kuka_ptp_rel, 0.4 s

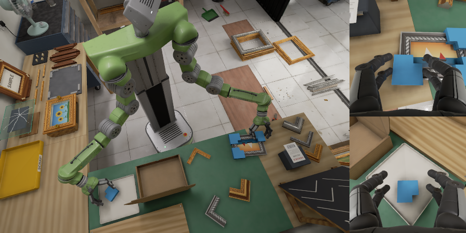R joints 67 9 58 32 84 -123 47, 430 -586 105, 59 29 -75, 44 -90 0, 85, tips 18 -51 146, 18 51 147, -18 51 147, -18 -51 147. L joints 37 13 44 37 66 -90 48, 633 420 44, 59 -31 -74, -46 -89 0, 66, tips 18 41 146, 18 -40 147, -18 -42 146, -18 42 146. Torso joints 741. Base. Camera 716 -197 1162, -42 17 -89, 52 85 -8

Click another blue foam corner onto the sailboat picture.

L: PTP_REL {A1 0.02, A2 0.03, A3 0.13, A4 -0.02, A5 0.05, A6 -0.15, A7 0.15}
L: GRIP(88.5)
L: SET_thumb({thumb_x 0.0, thumb_y 10.1, thumb_z -0.2})
L: SET_index({index_x 0.0, index_y -11.7, index_z 0.0})
L: SET_middle({middle_x 0.0, middle_y -14.3, middle_z 0.3})
L: SET_ring({ring_x 0.0, ring_y 15.1, ring_z 0.3})
